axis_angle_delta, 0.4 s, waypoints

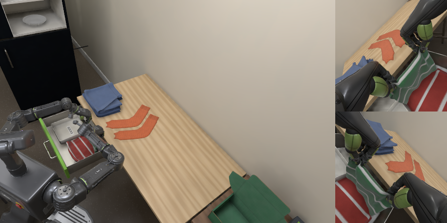R 539 12 870, 1 6 -100, 99 -13 0, 0, tips 15 38 125, 21 52 126, 5 53 125, -13 47 122, -28 49 109. L 601 143 871, -4 -5 -100, -69 73 -1, 0, tips 16 -38 125, 22 -51 126, 2 -47 124, -13 -47 122, -27 -49 110. Base. Camera -210 -699 2217, 66 21 -72, 43 -89 14

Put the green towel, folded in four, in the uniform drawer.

right position: -10.2 5.0 -11.1; thumb: 0.5 3.9 -2.2; index: -0.2 -2.5 -1.2; middle: 0.0 -0.9 -0.4; ring: 0.0 0.0 0.0; little: 0.0 0.1 0.0
left position: -10.1 5.0 -11.3; rotation: -0.64 -0.65 0.40 0.1; thumb: 0.5 -3.9 -2.2; index: -0.4 2.4 -1.2; middle: 0.2 0.8 -0.5; ring: 0.0 0.0 0.0; little: 0.0 0.0 0.0
base: 0.0 0.0 0.0
